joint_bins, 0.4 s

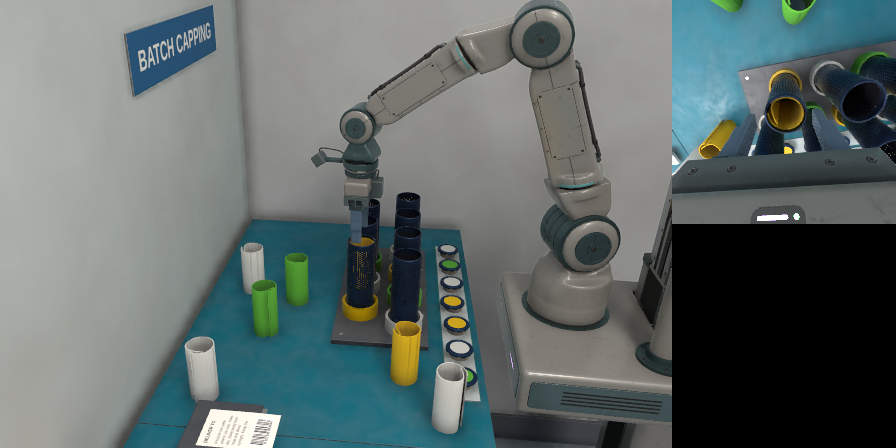R joints -12 13 -21 115 6 53 -9, 478 -48 215, 0 0 -100, -6 -100 0, 67. Torso joints 488. Base. Camera 369 1061 756, 13 -89 -43, -99 -14 0

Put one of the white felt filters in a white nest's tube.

113 148 138 95 132 140 153 156 128 128 128 128
